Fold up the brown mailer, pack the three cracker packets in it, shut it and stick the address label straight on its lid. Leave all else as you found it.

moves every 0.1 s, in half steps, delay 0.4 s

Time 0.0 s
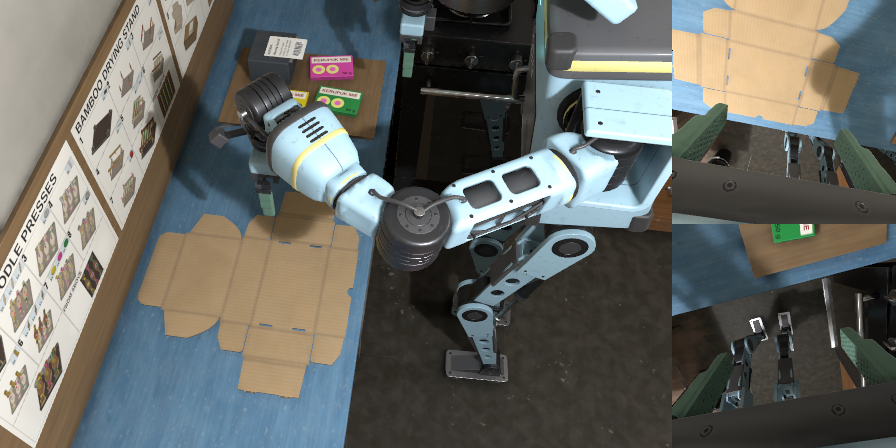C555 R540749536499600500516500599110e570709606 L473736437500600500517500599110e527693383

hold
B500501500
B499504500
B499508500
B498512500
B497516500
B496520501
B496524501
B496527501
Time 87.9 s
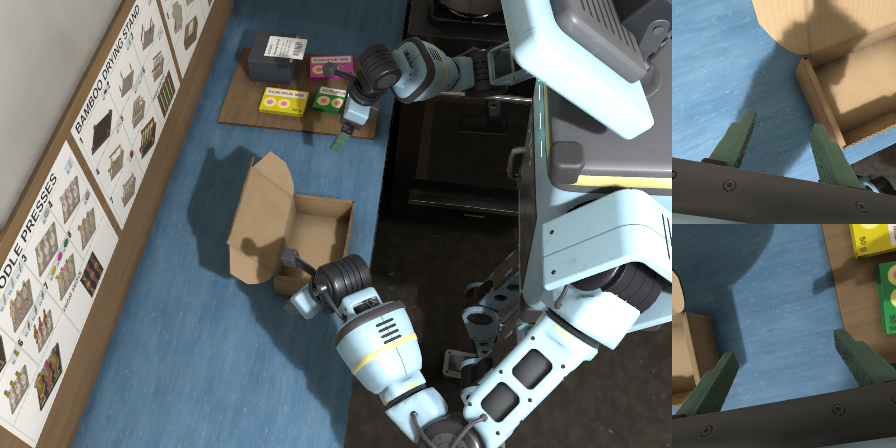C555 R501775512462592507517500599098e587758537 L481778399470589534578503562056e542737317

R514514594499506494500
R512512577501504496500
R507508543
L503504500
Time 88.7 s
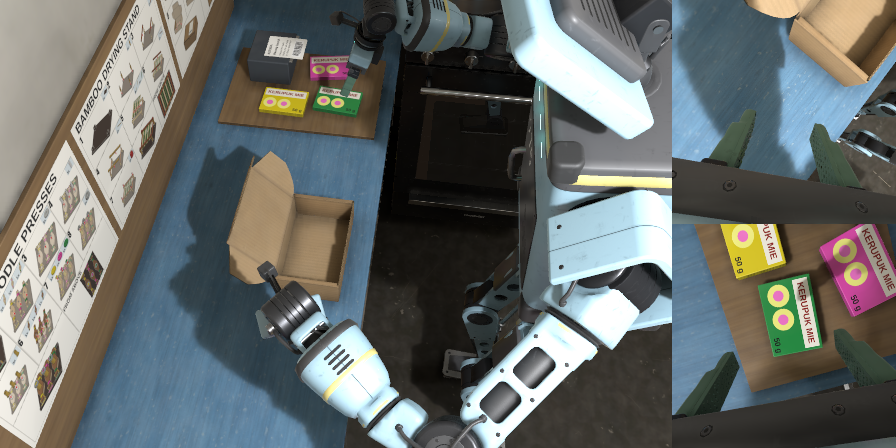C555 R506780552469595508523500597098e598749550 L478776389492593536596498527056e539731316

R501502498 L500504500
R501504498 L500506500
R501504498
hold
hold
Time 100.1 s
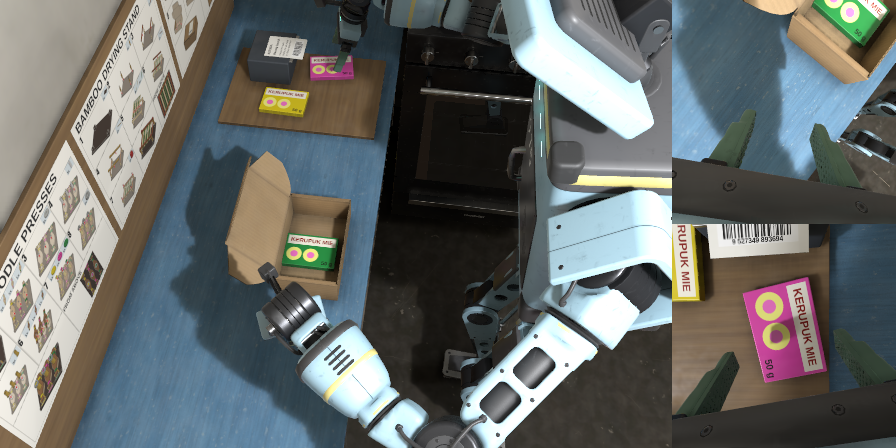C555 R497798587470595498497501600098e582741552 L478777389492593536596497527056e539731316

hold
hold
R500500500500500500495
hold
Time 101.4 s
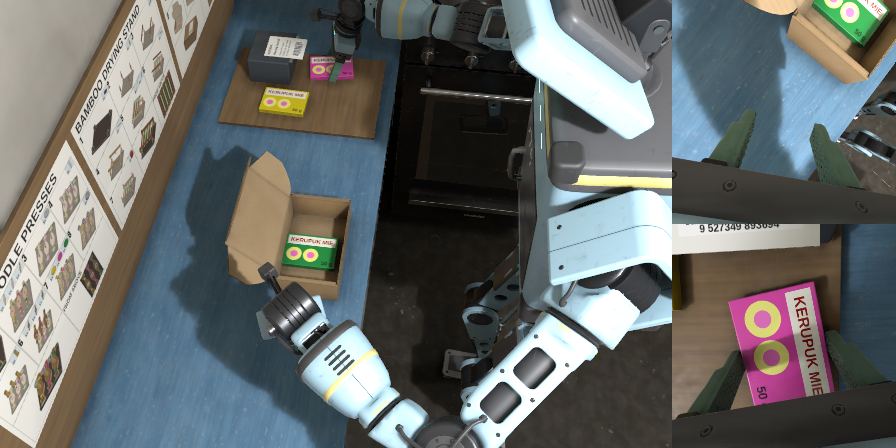C555 R494805587469595498496500600080e577741549 L478777389492593536596497528056e539731316

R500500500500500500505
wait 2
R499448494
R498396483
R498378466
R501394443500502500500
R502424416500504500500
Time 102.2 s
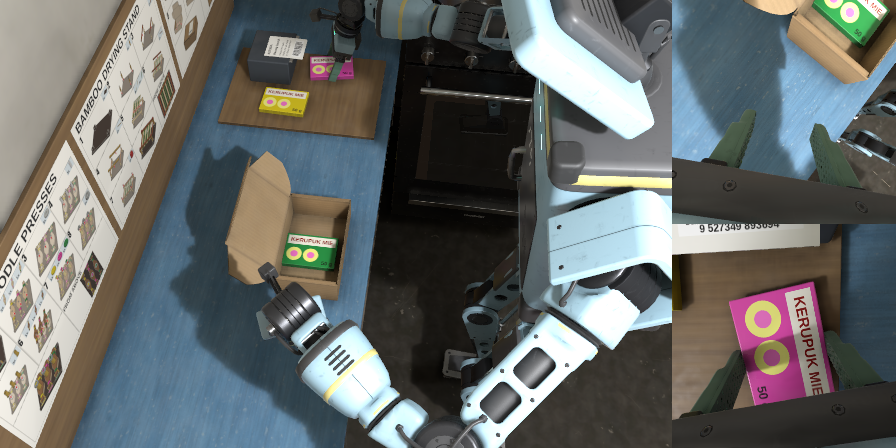C555 R494801587469595498496500600079e579741550 L478777389492593536596497527056e539732316

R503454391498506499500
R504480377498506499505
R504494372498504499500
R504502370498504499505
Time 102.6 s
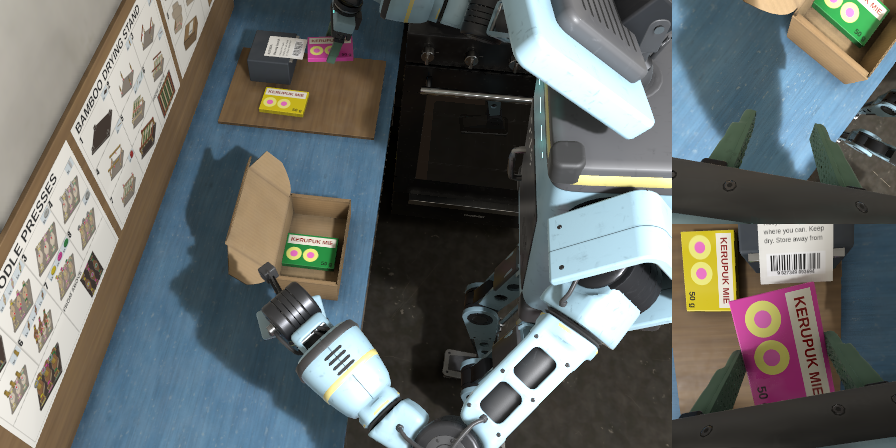C555 R494779575469595500498499600080e585740554 L478777389492593536596497528056e539731316

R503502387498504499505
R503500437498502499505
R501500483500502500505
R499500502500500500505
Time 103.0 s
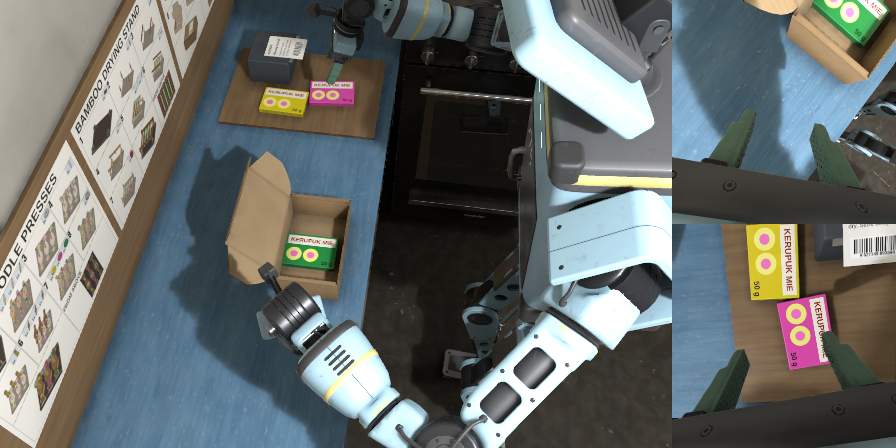C555 R495776548469595501502500600071e586746549 L478777389492593536596497527056e539731316

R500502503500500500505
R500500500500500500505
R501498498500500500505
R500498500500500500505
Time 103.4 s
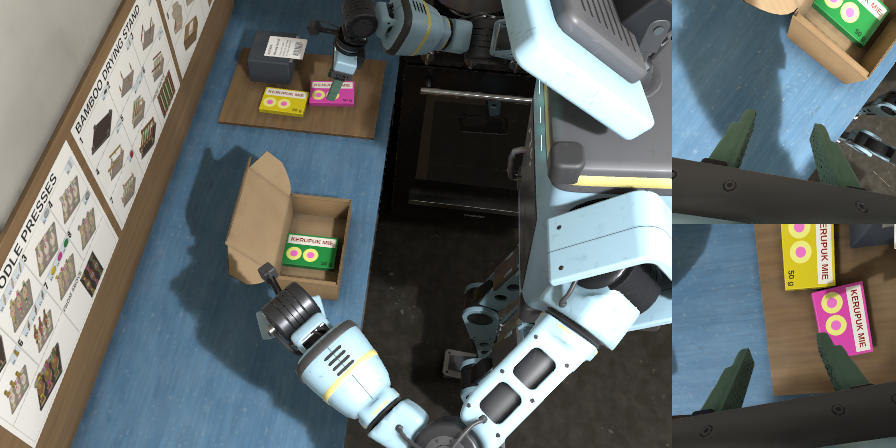C555 R495776540470595501503500600061e585749547 L478777389492593536596497527056e539731316

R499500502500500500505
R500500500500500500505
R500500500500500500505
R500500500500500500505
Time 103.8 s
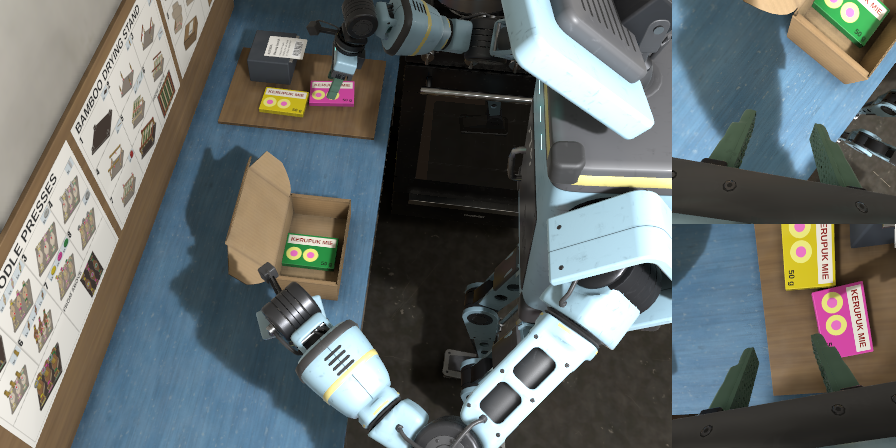C555 R496776540470595501504500600051e585749547 L478777389492593536596497527056e539731316

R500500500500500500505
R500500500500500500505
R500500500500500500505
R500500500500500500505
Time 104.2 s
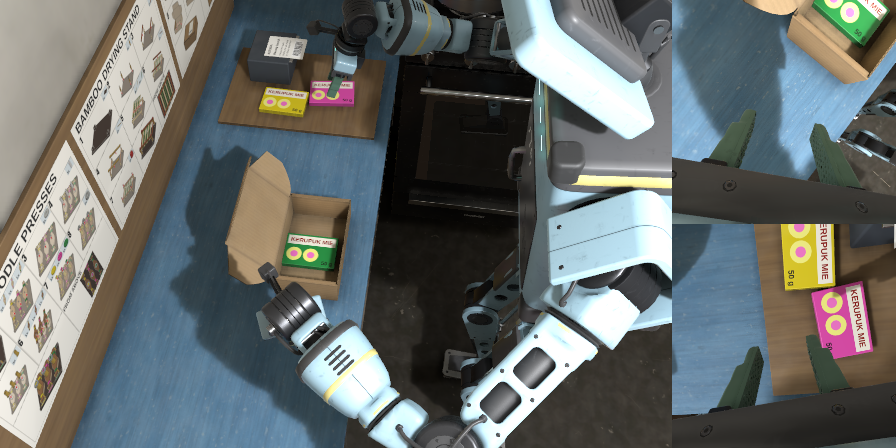C555 R496776540470595501504500600041e585748547 L478777389492593536596497528056e539731316

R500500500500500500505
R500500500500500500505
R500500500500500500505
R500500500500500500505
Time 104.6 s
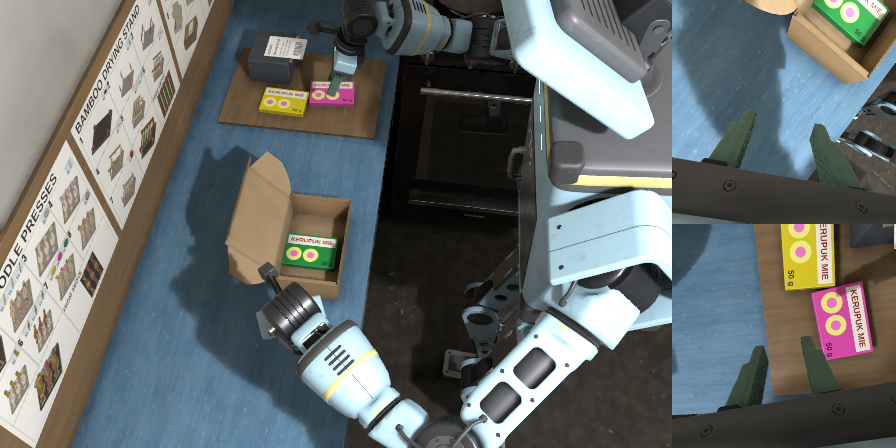C555 R496776540470595501504500600031e585748547 L478777389492593536596497528056e539731316

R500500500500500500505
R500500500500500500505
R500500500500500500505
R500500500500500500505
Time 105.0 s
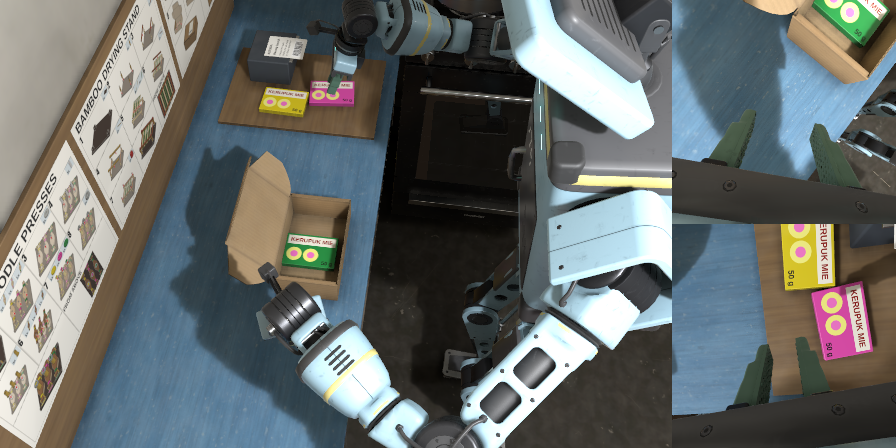C555 R496776540470595501504500600021e585748547 L478777389492593536596497528056e539731316

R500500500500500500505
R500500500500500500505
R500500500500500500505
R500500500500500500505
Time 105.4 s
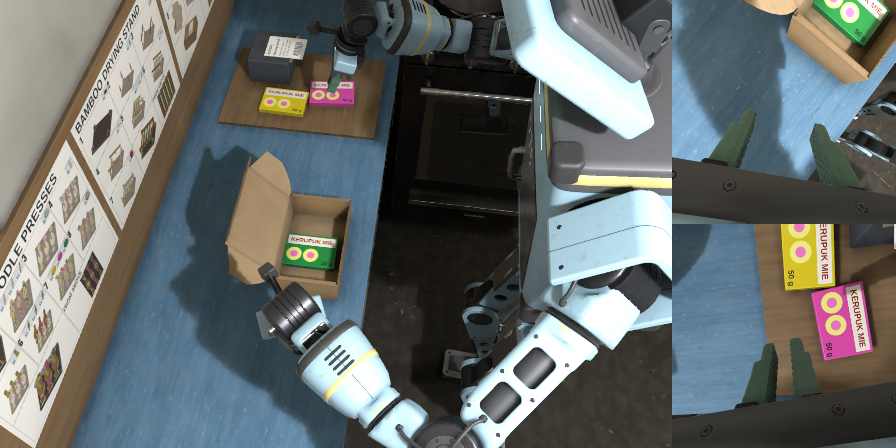C555 R496776540470595501504500600011e585748547 L478777389492593536596497528056e539731316

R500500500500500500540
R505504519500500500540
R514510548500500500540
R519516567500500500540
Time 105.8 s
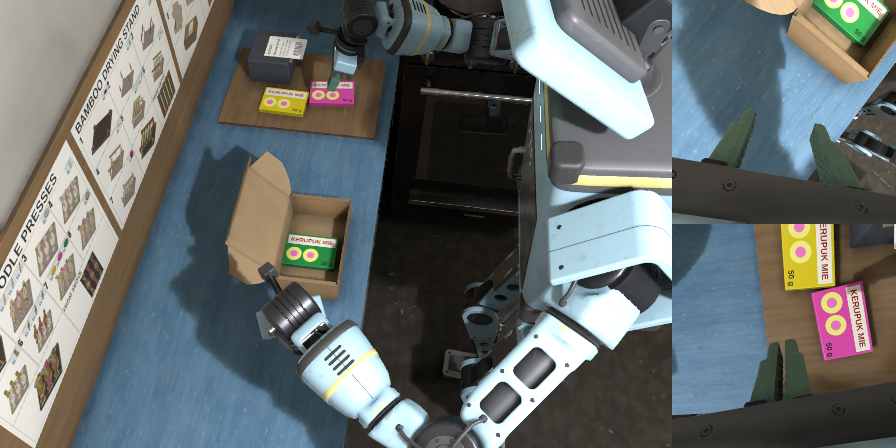C555 R496776540470595501504500600001e585748547 L478777389492593536596497527056e539731316

R521518571499500502540
R518526569499500502540
R513534563500500500532
R502548547
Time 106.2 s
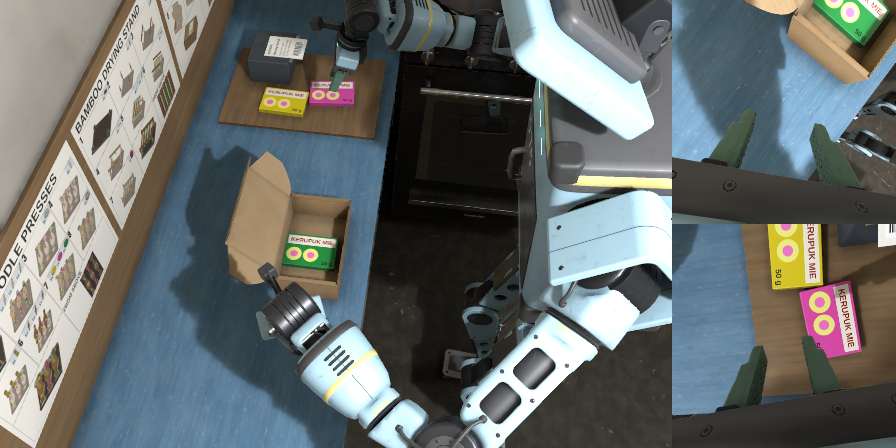C555 R498778549470595501504500600051e589747550 L478777389492593536596497527056e539731316

R489562527
R483570509
R479570501
R480562500502500501500
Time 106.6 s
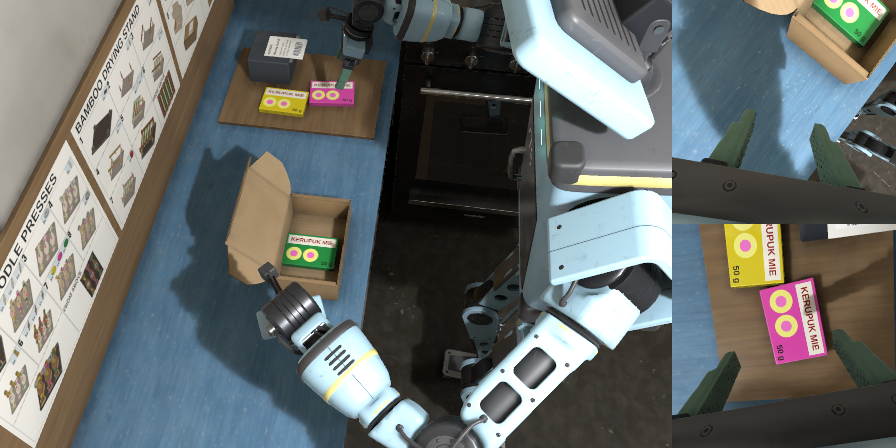C555 R500785562469595501503501600098e593746552 L478777389492593536596497527056e539731316

R483552499
R489532501
hold
R500502500
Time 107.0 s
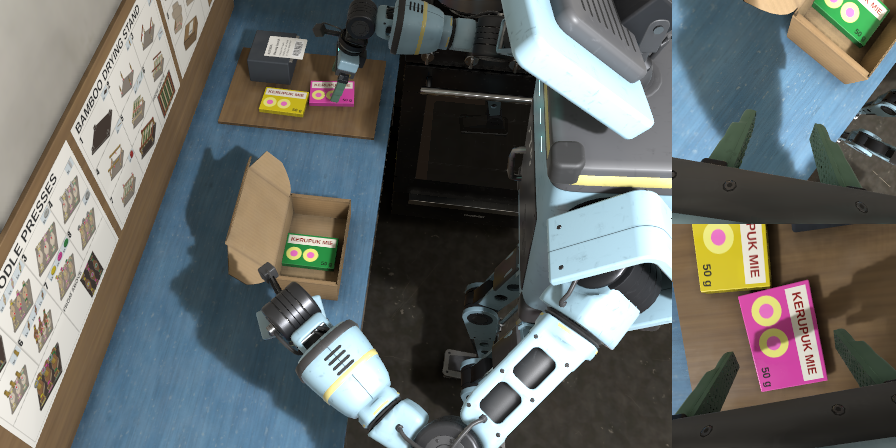C555 R496800563469595501503500600098e589749548 L478777389492593536596497528056e539731316

hold
R501500498500500500495
hold
R500500500500500500495
hold
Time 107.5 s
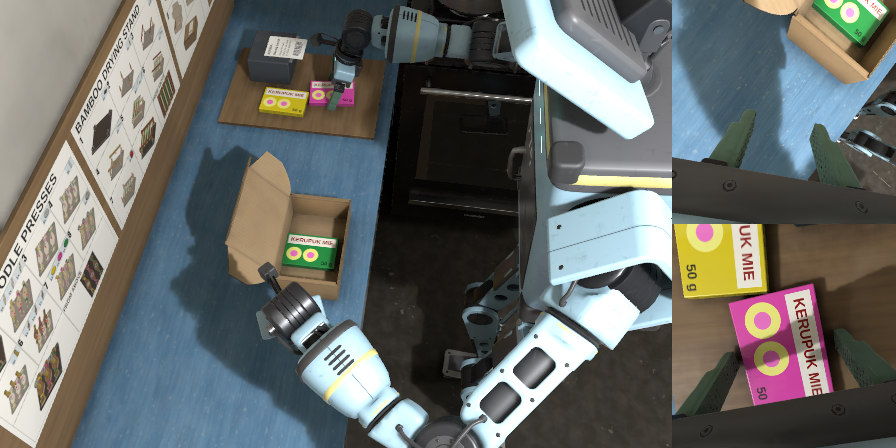C555 R495804563469595501503500600098e588750546 L478777389492593536596497527056e539731316

R500500500500500500495
hold
R500500500500500500495
hold
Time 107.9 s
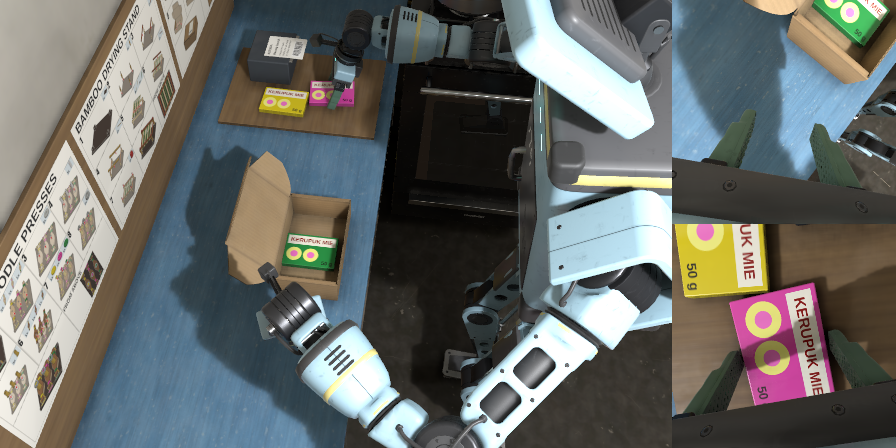C555 R495804563469595501503500600088e588750546 L478777389492593536596497528056e539731316

R500500500500500500495
hold
hold
R500500500500500500505
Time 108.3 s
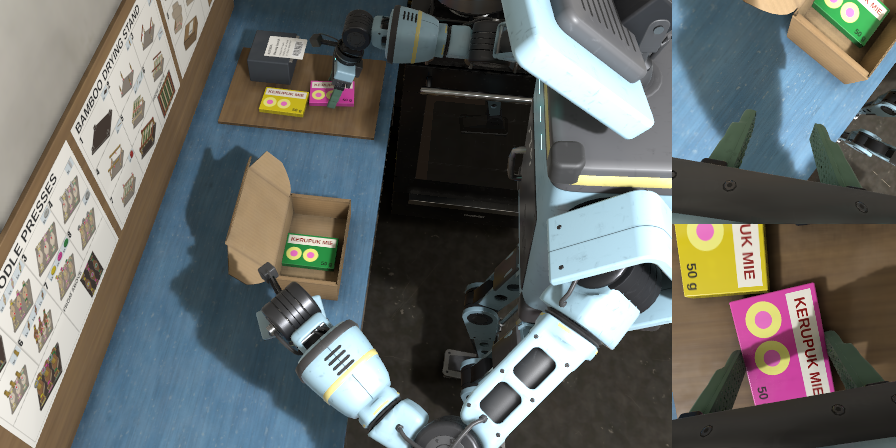C555 R495804563469595501503500600079e588750546 L478777389492593536596497527056e539731316

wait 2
R498446493
R498394483
R498376466
R501394443
R501422413498504499500
R502454388498506499500
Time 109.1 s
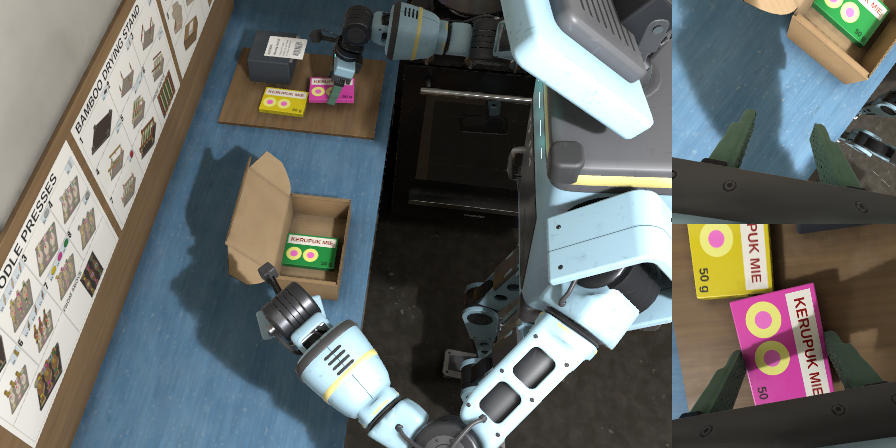C555 R494793562469595501503500600079e588748549 L478777389492593536596497527056e539731316

R503482374500504500500
R504494370500504500500
R506500371500504500500
R504498372500504500500
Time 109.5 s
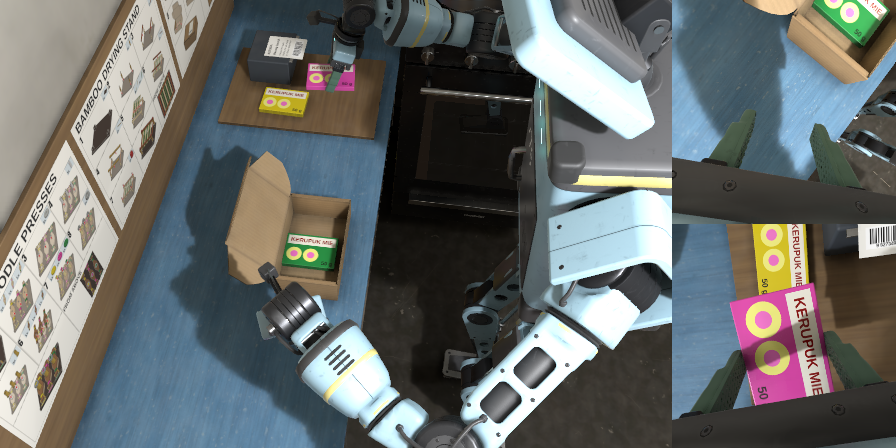C555 R495777544469595502506500600079e586748548 L478777389492593536596497527056e539731316

R502500373500504500500
R500502372498504499500
R496504371498504499500
R490504372
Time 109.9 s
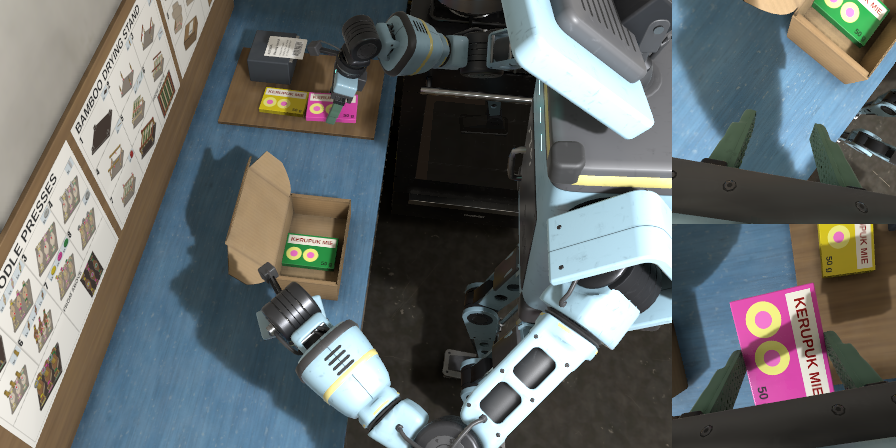C555 R496776517469595503509500600079e581754537 L478777389492593536596497527056e539731316

R483506374499502502500
R479510376499502502500
R475510375
R474510377500502500500
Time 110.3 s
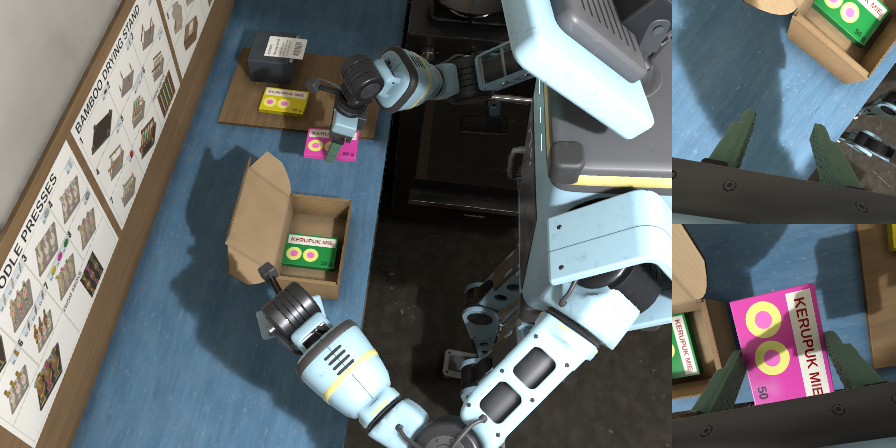C555 R495776489470595504512500599079e571759522 L478777389492593536596497527056e539731316

R475514385
R476518396
R477534425499500502500
R481546455
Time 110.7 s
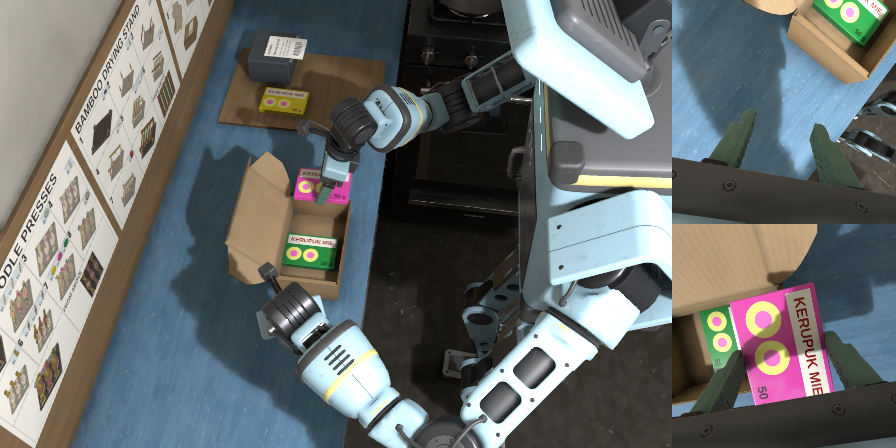C555 R490778462470595504514500599079e562759502 L478777389492593536596497528056e539731316

R489534481
R496512495
hold
hold
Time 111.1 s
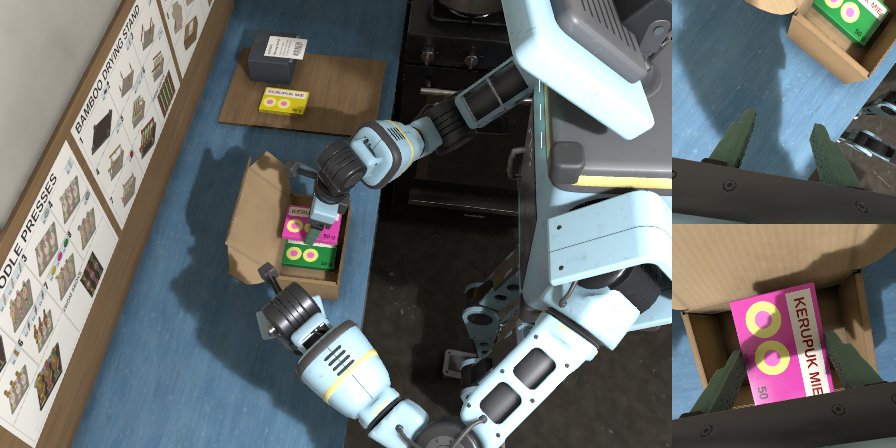C555 R485785444470595504514500599079e558757489 L478777388492593536596497528056e539731316

hold
hold
hold
R499498502
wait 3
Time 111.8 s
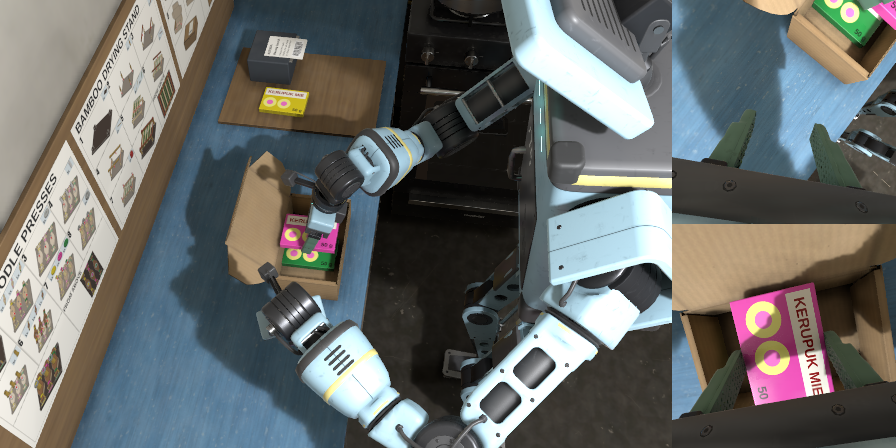C555 R484787444469595504514500599079e559757489 L478777389492593536596497528056e539731316

R495524504
R489546504
R490556503
R494550501
R500546500
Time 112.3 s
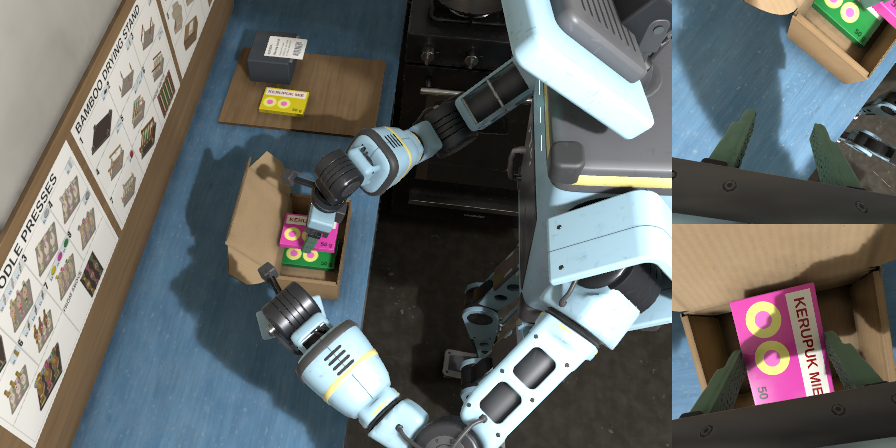C555 R484787444469595504514501599079e559757489 L478777389492593536596497528056e539731316

R500536500
R500520500
hold
hold
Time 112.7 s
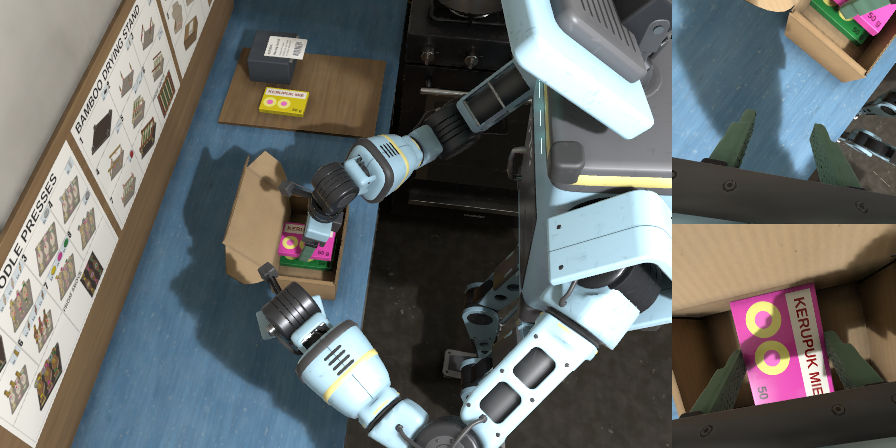C555 R482798445469595504514500599079e561759488 L478777389492593536596497528056e539731316

hold
R500500500500500500519
hold
hold
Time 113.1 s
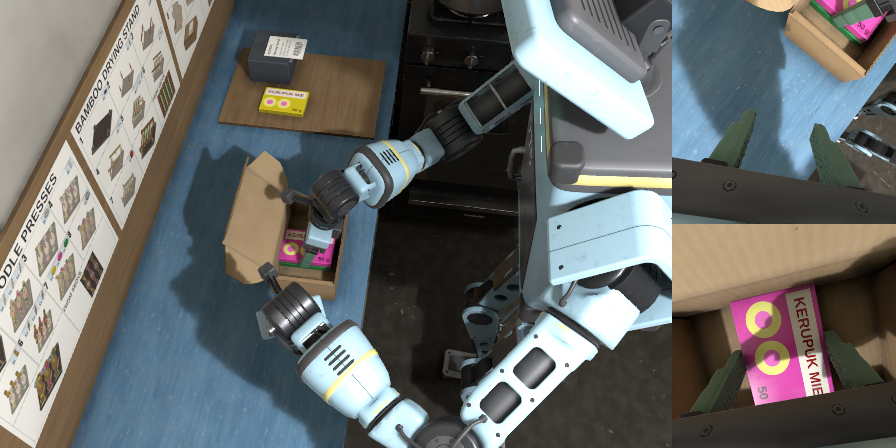C555 R482802444469595504514500599079e561759488 L478777389492593536596497527056e539731316

hold
R502470501
R508420503e485488513
R513390523
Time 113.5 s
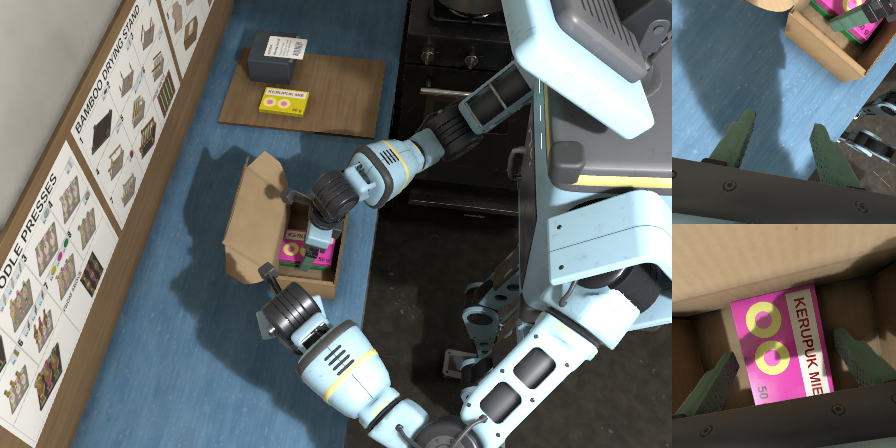C555 R482802444469595504514500599098e561759488 L478777389492593536596497528056e539731316

R522396554
R527422586
R529454610
R528478625
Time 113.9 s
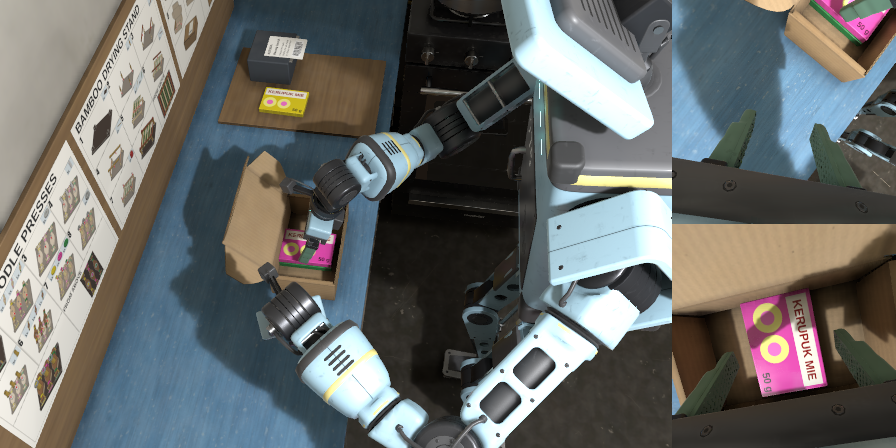C555 R484788446469595504514501599098e559758491 L478777388492593536596497527056e539731316

R526486628
R520490629
R510494628
R497500629501502498500
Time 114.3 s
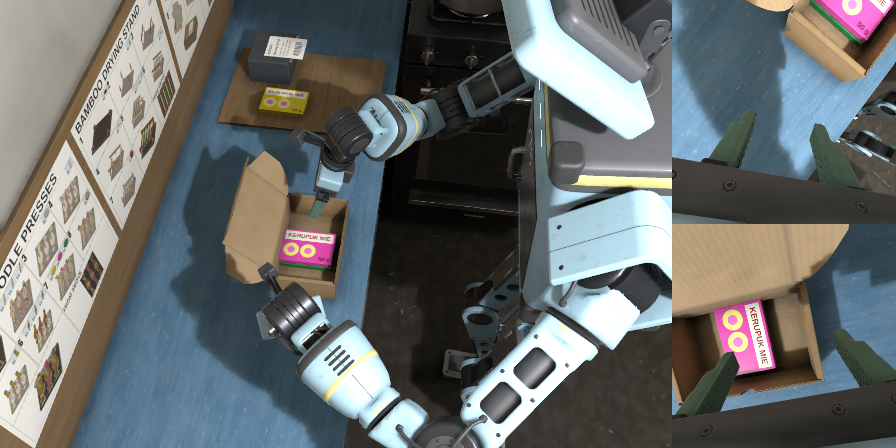C555 R490776472469595504514501599098e563759507 L478777389492593536596497527056e539731316

R483506628501504498500
R468510624500506500500
R458510624500506500500
R455512622502506501500
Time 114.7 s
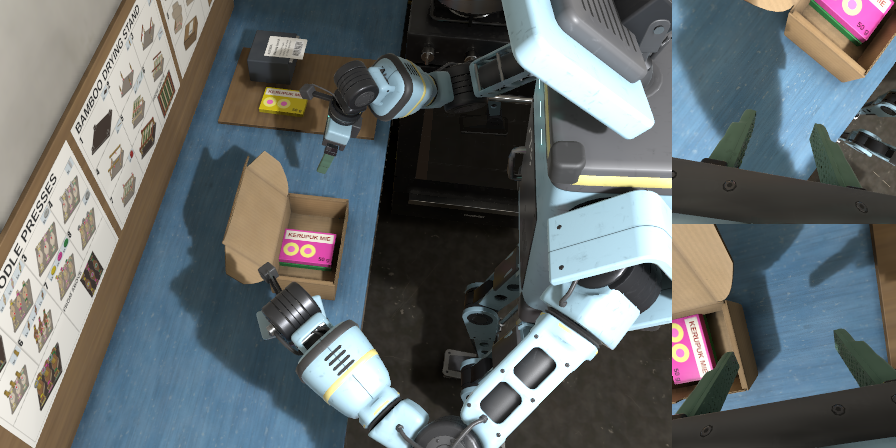C555 R492775496469595504514500599098e571758524 L478777389492593536596497527056e539731316

R455514619502506501500
R457514616500506500500
R459510607500506500500
R464510593
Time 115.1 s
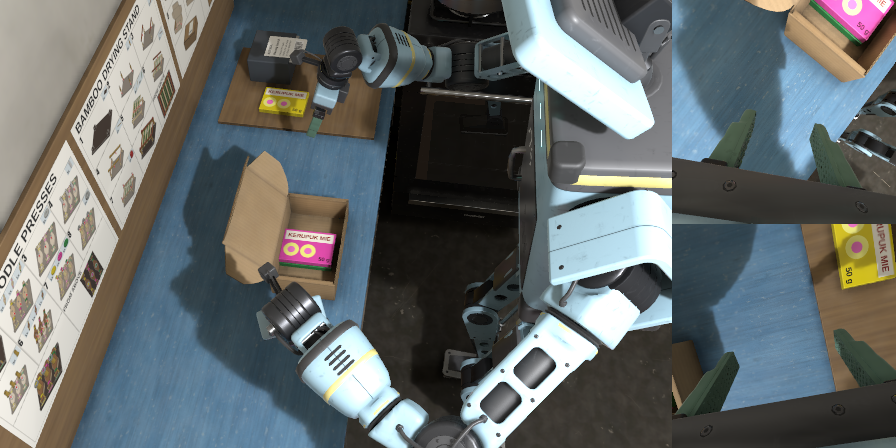C555 R484777523470595505518500598098e572752534 L478777389492593536596497528056e539731316

R469508580502504501500
R479506554
R490502523
R498502503
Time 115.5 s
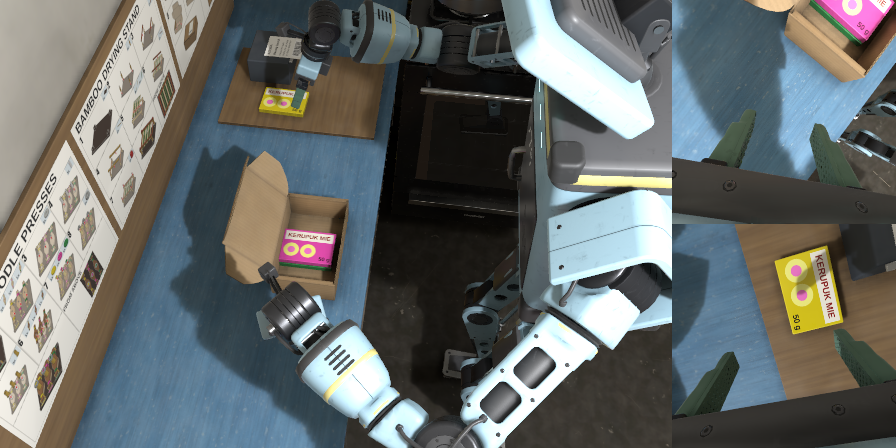C555 R475780546470595506522501598098e567745538 L478777389492593536596497528056e539731316

hold
hold
hold
hold
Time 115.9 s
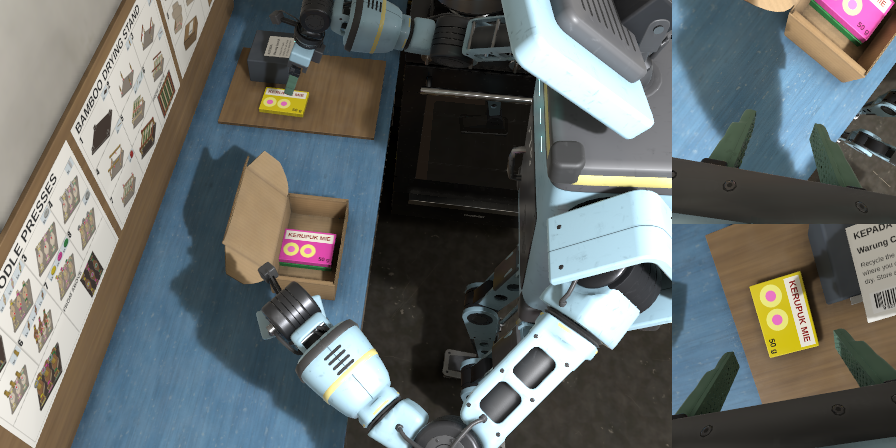C555 R473781554470595507523501597098e565742539 L478777389492593536596497528056e539731316

R498500499
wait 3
R490528503500496500495
R480558507500494500500
R476570509500494500500
R477566510502494501500
